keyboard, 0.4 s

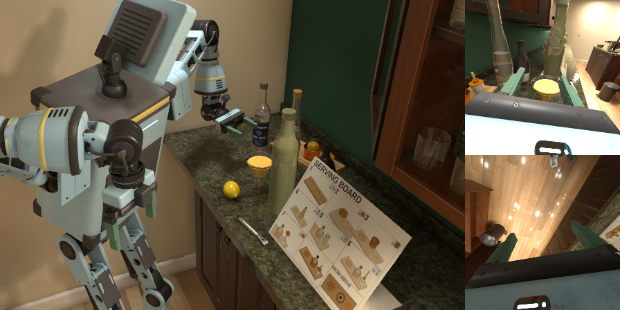R -194 650 769, 0 100 0, 46 0 89, 110. L 76 815 1532, 66 -1 -75, -74 15 -65, 68. Base. Camera 1891, 1 52 86, 100 -2 0

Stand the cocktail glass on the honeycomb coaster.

L> a13 f67 s15 i8 e1 j13
